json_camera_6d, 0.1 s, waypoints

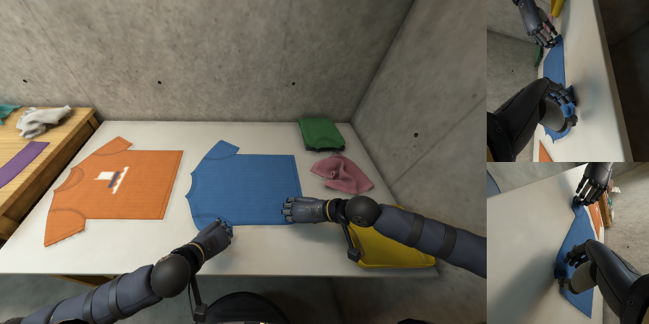R 179 179 634, 0 24 97, -100 0 0, 33, tips 15 23 124, 21 70 125, 4 71 125, -12 71 122, -27 73 109. L -91 240 580, -25 24 94, -87 38 -33, 33, tips 15 -23 124, 21 -71 125, 4 -71 125, -13 -70 122, -28 -73 109. Base. Head 0 49. Camera 621, 1 -66 -75
{"right": {"position": [0.179, 0.179, 0.634], "rotation": [-0.003, 0.970, -0.244, -1.000, -0.003, 0.001], "gripper": 0.033, "thumb": [0.015, 0.023, 0.124], "index": [0.021, 0.070, 0.125], "middle": [0.004, 0.071, 0.125], "ring": [-0.012, 0.071, 0.122], "little": [-0.027, 0.073, 0.109]}, "left": {"position": [-0.091, 0.240, 0.580], "rotation": [0.434, 0.893, -0.118, -0.867, 0.378, -0.326], "gripper": 0.033, "thumb": [0.015, -0.023, 0.124], "index": [0.021, -0.071, 0.125], "middle": [0.004, -0.071, 0.125], "ring": [-0.013, -0.070, 0.122], "little": [-0.028, -0.073, 0.109]}, "base": [0.000, 0.000, 0.000], "head": [-0.001, 0.850]}

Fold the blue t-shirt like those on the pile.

{"right": {"position": [0.180, 0.180, 0.634], "rotation": [-0.007, 0.969, -0.247, -1.000, -0.007, 0.002], "gripper": 0.033, "thumb": [0.015, 0.022, 0.124], "index": [0.021, 0.071, 0.125], "middle": [0.004, 0.071, 0.125], "ring": [-0.013, 0.070, 0.122], "little": [-0.028, 0.072, 0.110]}, "left": {"position": [-0.086, 0.240, 0.580], "rotation": [0.441, 0.885, -0.150, -0.866, 0.376, -0.329], "gripper": 0.033, "thumb": [0.015, -0.022, 0.124], "index": [0.021, -0.071, 0.125], "middle": [0.004, -0.071, 0.125], "ring": [-0.013, -0.070, 0.122], "little": [-0.027, -0.073, 0.109]}, "base": [0.000, 0.000, 0.000], "head": [0.003, 0.850]}
